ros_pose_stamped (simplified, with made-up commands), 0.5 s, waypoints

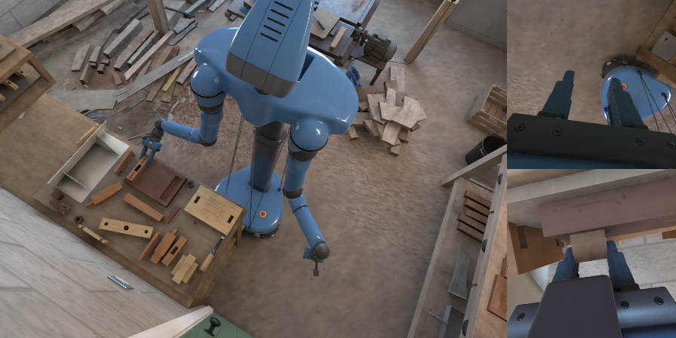R 309 -568 875, 87 0 -50, 0 100 0, 40. L 320 501 875, 1 0 -100, 24 -97 0, 45. Base. Camera 661 265 2443, -36 -16 -92, -50 87 5
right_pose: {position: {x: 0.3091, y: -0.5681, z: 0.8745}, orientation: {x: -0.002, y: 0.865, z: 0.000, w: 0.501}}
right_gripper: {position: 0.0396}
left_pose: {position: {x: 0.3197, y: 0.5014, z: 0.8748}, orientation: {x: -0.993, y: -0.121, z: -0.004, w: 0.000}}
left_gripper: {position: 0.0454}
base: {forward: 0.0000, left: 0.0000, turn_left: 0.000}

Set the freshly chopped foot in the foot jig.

right_pose: {position: {x: 0.3093, y: -0.5682, z: 0.8692}, orientation: {x: -0.004, y: 0.864, z: -0.005, w: 0.503}}
right_gripper: {position: 0.0556}
left_pose: {position: {x: 0.3197, y: 0.5016, z: 0.8749}, orientation: {x: -0.993, y: -0.115, z: -0.003, w: -0.002}}
base: {forward: 0.0000, left: 0.0008, turn_left: 0.000}
